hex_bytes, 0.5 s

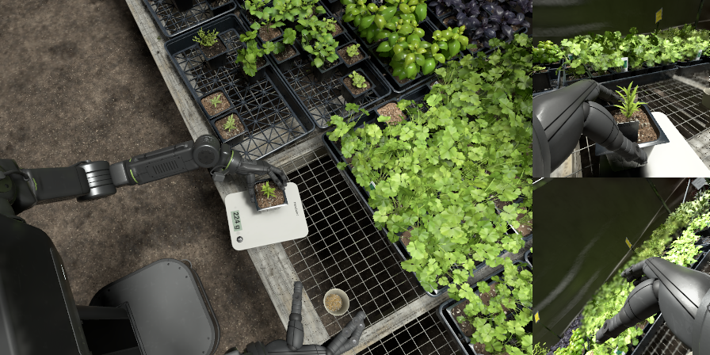R 93 561 19, 44 9 89, 90 -5 -44, 81, tips 13 -10 103, 18 89 104, 3 90 105, -11 90 102, -24 88 86. L 8 913 316, 39 72 -58, -91 20 -37, 79, tips 13 9 104, 17 -78 107, 3 -87 105, -10 -89 102, -24 -80 90. Camera 1007, 0 93 36, 100 0 0

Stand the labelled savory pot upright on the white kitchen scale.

8008008008008008000008008008008008008008008008008008008008008008007FF8028048008008000008288857DF8008008007FB79D7F98007B87F27F87E87F9
